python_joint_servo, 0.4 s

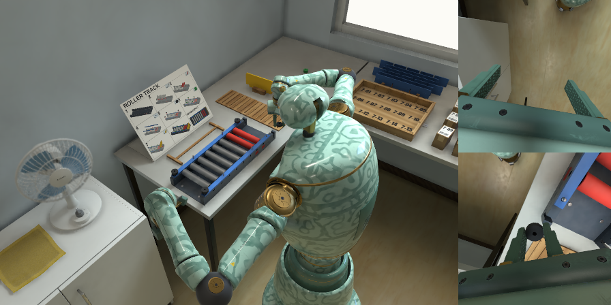R joints 84 81 -71 131 -129 114 -111, 382 -346 903, -1 -1 -100, 84 55 -1, 28. L joints 127 95 -101 123 -130 127 -121, 362 443 968, 1 -1 -100, -97 25 -1, 110. Torso joints 238. Base. Camera -208 875 1998, 43 -59 -69, -83 -55 -5
right.servo_j([1.472, 1.409, -1.245, 2.282, -2.253, 1.985, -1.941])
right.gripper.move(0.028)
left.servo_j([2.217, 1.658, -1.762, 2.150, -2.261, 2.223, -2.109])
left.gripper.move(0.110)
torso.move(0.238)
base.move(0.000, 0.000, 0.000)

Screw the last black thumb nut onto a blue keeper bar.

right.servo_j([1.496, 1.229, -1.272, 2.223, -2.314, 2.027, -2.039])
right.gripper.move(0.018)
left.servo_j([2.217, 1.659, -1.762, 2.151, -2.260, 2.223, -2.109])
